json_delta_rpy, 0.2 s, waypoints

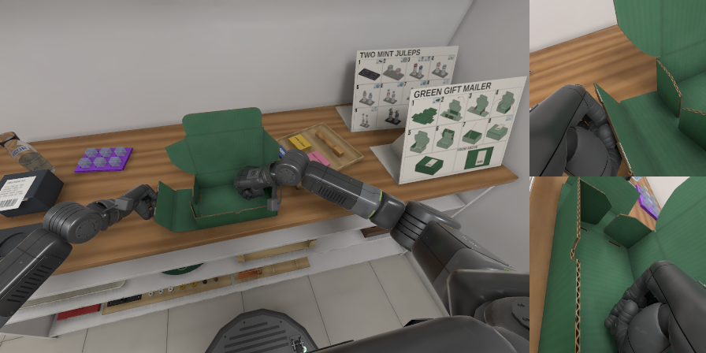R 482 -43 814, 15 8 -99, 45 88 14, 0, tips 21 44 80, 19 37 119, 6 43 75, -10 41 66, -22 39 60. L 478 202 829, 4 -45 -89, -99 8 -9, 0, tips 21 -44 80, 17 -48 125, 6 -43 75, -10 -40 66, -22 -39 60. Base. Head -12 48. Camera 84 -15 1383, 63 -14 -77, -21 -98 1

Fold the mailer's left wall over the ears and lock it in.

{"right": {"position": {"x": -2.4, "y": -0.7, "z": -9.9}, "rotation": {"roll": -0.3, "pitch": 0.4, "yaw": -0.1}, "thumb": {"thumb_x": 0.2, "thumb_y": -0.8, "thumb_z": 0.5}, "index": {"index_x": -3.0, "index_y": 11.3, "index_z": 4.7}, "middle": {"middle_x": 0.0, "middle_y": 0.0, "middle_z": -0.1}, "ring": {"ring_x": 0.2, "ring_y": -0.2, "ring_z": 0.6}, "little": {"little_x": 0.0, "little_y": 0.0, "little_z": -0.1}}, "left": {"position": {"x": 1.0, "y": -17.3, "z": 27.0}, "rotation": {"roll": 3.0, "pitch": -0.1, "yaw": 0.0}, "thumb": {"thumb_x": 0.1, "thumb_y": 0.6, "thumb_z": 0.7}, "index": {"index_x": -0.3, "index_y": -0.7, "index_z": 0.6}, "middle": {"middle_x": 0.0, "middle_y": -0.1, "middle_z": 0.0}, "ring": {"ring_x": 0.0, "ring_y": 0.0, "ring_z": -0.1}, "little": {"little_x": 0.3, "little_y": 0.3, "little_z": -0.2}}, "base": {"forward": 0.1, "left": 0.0, "turn_left": 0.0}}
